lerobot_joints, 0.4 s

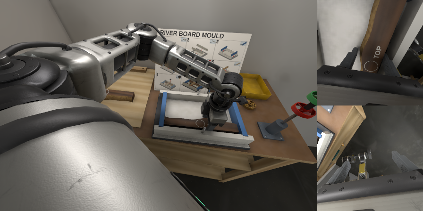R joints -27 126 32 117 -61 76 -138, 371 -281 261, 0 0 -100, 0 -100 0, 110. L joints 79 30 -100 100 -102 77 21, 416 94 44, 0 0 -100, -78 -62 0, 64. Torso joints 422. Base. Head 45 52. Camera 93 54 488, 43 44 -79, 71 -70 0
{"right_j1.pos": -27.2, "right_j2.pos": 126.2, "right_j3.pos": 32.0, "right_j4.pos": 117.2, "right_j5.pos": -61.5, "right_j6.pos": 75.7, "right_j7.pos": -138.0, "right_grip.pos": 100, "left_j1.pos": 79.4, "left_j2.pos": 29.9, "left_j3.pos": -100.0, "left_j4.pos": 100.1, "left_j5.pos": -102.2, "left_j6.pos": 76.9, "left_j7.pos": 21.1, "left_grip.pos": 58, "t1.pos": 421.6, "forward.pos": 0.0, "left.pos": 0.0, "turn_left.pos": 0.0, "pan.pos": 45.3, "tilt.pos": 51.8}

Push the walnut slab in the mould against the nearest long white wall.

{"right_j1.pos": -27.2, "right_j2.pos": 126.2, "right_j3.pos": 32.0, "right_j4.pos": 117.1, "right_j5.pos": -61.4, "right_j6.pos": 75.7, "right_j7.pos": -138.1, "right_grip.pos": 100, "left_j1.pos": 77.1, "left_j2.pos": 32.0, "left_j3.pos": -94.8, "left_j4.pos": 92.2, "left_j5.pos": -88.1, "left_j6.pos": 77.2, "left_j7.pos": 7.5, "left_grip.pos": 59, "t1.pos": 421.6, "forward.pos": -0.1, "left.pos": -0.1, "turn_left.pos": 0.0, "pan.pos": 45.3, "tilt.pos": 51.8}
